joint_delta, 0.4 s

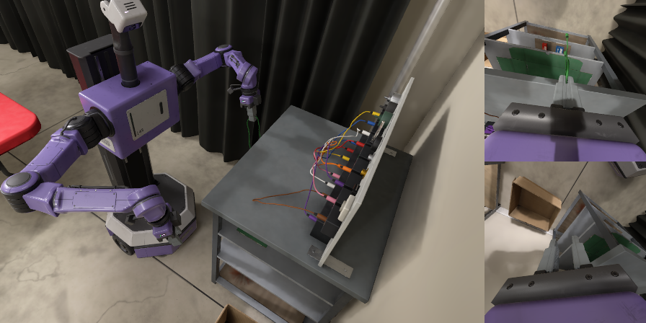R joints 106 67 81 101 -51 -93 16, 543 -296 831, 20 21 -96, -72 70 0, 27. L joints 148 89 51 130 -50 -114 81, 411 340 858, 25 1 -97, -5 100 0, 3. Torso joints 548. Base. Camera 923 -604 1674, -35 60 -72, 82 57 8

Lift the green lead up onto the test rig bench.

L571427590448650409559498 B500500500
